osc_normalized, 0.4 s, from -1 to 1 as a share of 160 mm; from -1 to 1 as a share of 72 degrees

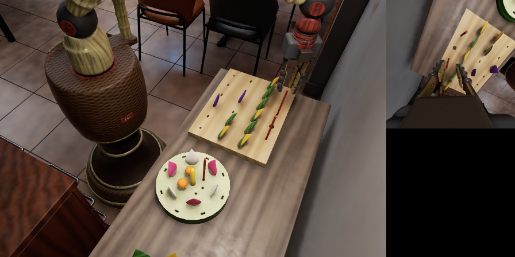R 648 381 1016, 0 0 -100, -63 -77 0, 29. Base. Camera 935 -266 1640, -46 39 -80, 66 75 -1

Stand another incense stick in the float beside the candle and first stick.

[-0.003, 0.064, -0.075, 0.001, 0.001, 0.000, 0.57, 0.000, 0.000, 0.000]
